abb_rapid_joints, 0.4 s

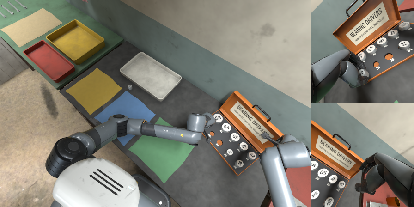R joints 20 81 -17 118 51 -77 62, 573 -394 233, 0 -1 -100, 92 -39 1, 43, tips 16 17 123, 26 76 125, 6 76 124, -13 40 67. L joints 45 12 -58 90 16 -76 52, 571 -113 79, 0 1 -100, -94 34 0, 21, tips 17 -28 123, 25 -64 124, 6 -67 125, -14 -43 56. Torso joints 658. Base. Camera 133 -75 977, 40 26 -88, 54 -84 0
T_ROB_R: MoveAbsJ [19.7,80.6,-16.9,118.0,51.4,-76.8,61.6], vmax, fine, tool0;
T_ROB_R: g_MoveTo 43.1;
T_ROB_R: Set_thumb [16.3,16.7,123.3];
T_ROB_R: Set_index [26.2,76.3,124.6];
T_ROB_R: Set_middle [5.6,76.2,124.4];
T_ROB_R: Set_ring [-13.1,40.1,66.6];
T_ROB_L: MoveAbsJ [45.2,12.3,-58.2,90.1,16.0,-75.9,52.5], vmax, fine, tool0;
T_ROB_L: g_MoveTo 21.3;
T_ROB_L: Set_thumb [16.5,-27.8,123.3];
T_ROB_L: Set_index [25.1,-63.9,123.7];
T_ROB_L: Set_middle [5.6,-67.3,124.6];
T_ROB_L: Set_ring [-13.6,-43.1,56.2];
Set_torso [658.5];
Set_base [0.0,0.0,0.0];

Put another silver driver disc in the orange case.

T_ROB_R: MoveAbsJ [19.6,80.5,-16.9,118.0,51.4,-76.8,61.6], vmax, fine, tool0;
T_ROB_R: g_MoveTo 43.7;
T_ROB_R: Set_thumb [16.4,16.6,123.3];
T_ROB_R: Set_index [25.8,76.2,124.6];
T_ROB_R: Set_ring [-13.2,40.2,66.4];
T_ROB_L: MoveAbsJ [55.1,4.6,-64.2,77.4,23.6,-67.4,50.3], vmax, fine, tool0;
T_ROB_L: g_MoveTo 6.3;
T_ROB_L: Set_thumb [17.6,-43.3,119.3];
T_ROB_L: Set_index [25.1,-58.2,122.0];
T_ROB_L: Set_middle [5.6,-57.3,120.6];
T_ROB_L: Set_ring [-13.5,-43.1,56.1];
Set_base [0.1,0.0,0.0];
